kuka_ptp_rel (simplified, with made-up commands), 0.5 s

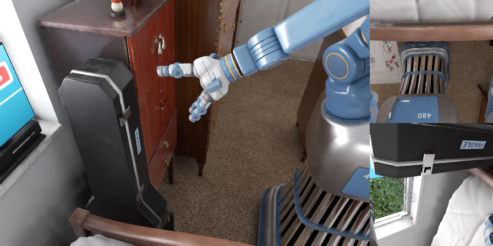R joints -36 42 -105 135 -15 -20 -129, 266 -589 1043, 20 -82 -53, -12 52 -85, 115, tips 0 -71 116, 15 70 117, -15 71 118. L joints -45 45 -15 92 -7 55 127, 440 -79 977, 0 0 -100, 0 -100 0, 115, tips 0 72 116, 15 -71 117, -15 -71 117. Torso joints 146. Camera 786 -448 1408, -74 -19 -65, -26 97 1

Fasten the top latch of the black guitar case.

END
